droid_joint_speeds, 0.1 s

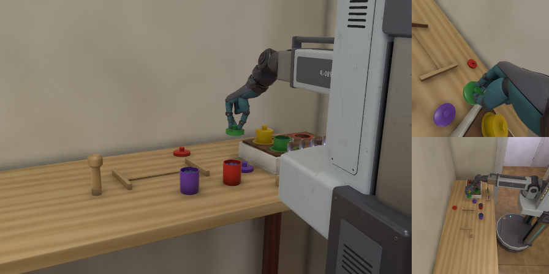R joints 0 88 69 22 -56 -38, 687 75 132, 1 1 -100, 86 51 1, 10, tips 15 36 122, 24 62 123, 7 59 122, -8 29 67, -17 31 59. Torso joints 713. Base. Camera -598 592 464, 92 -30 -26, -31 -95 2

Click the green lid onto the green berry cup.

[0.41, 0.11, -0.051, 0.31, -0.42, -0.67, 1.00, 0.000, 0.000, 0.000, 0.000, 0.000, 0.000, 0.000, 0.000, 0.000, 0.000, 0.000, 0.000, 0.000, 0.000, 0.000, 0.000, 0.000, 0.000, 0.00]
